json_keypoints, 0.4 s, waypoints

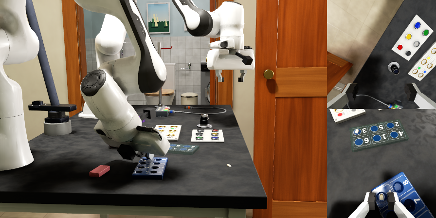R 448 -280 29, 20 60 -77, 95 -32 0, 20. L 625 215 188, 0 -10 -100, -72 -69 7, 80. Camera 797 -1232 334, -29 94 -18, 96 29 -2
{"right": {"points": [423.6, -351.9, 122.3, 428.9, -273.6, 29.3, 466.7, -286.4, 29.3]}, "left": {"points": [625.4, 227.1, 307.4, 589.5, 180.6, 191.4, 661.3, 249.9, 184.5]}}

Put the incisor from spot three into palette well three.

{"right": {"points": [435.0, -312.1, 152.3, 443.1, -244.4, 51.5, 479.6, -260.4, 51.6]}, "left": {"points": [625.4, 227.3, 307.4, 589.5, 180.7, 191.5, 661.3, 250.0, 184.6]}}
